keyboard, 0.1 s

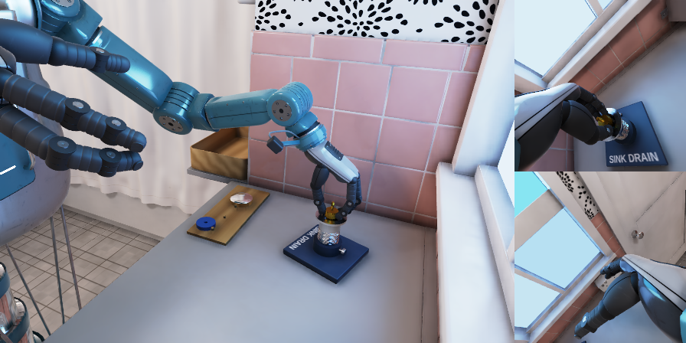R -108 73 282, 84 33 44, 32 34 -88, 96, tips 15 -12 123, 21 106 124, 4 106 125. L 158 361 592, -1 100 1, -94 -1 33, 18, tips 16 -30 124, 24 -63 125, 7 -63 125. Base. Camera 469, 1 43 90, 100 -3 0

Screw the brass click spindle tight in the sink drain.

L> d1 w1 e12 x15
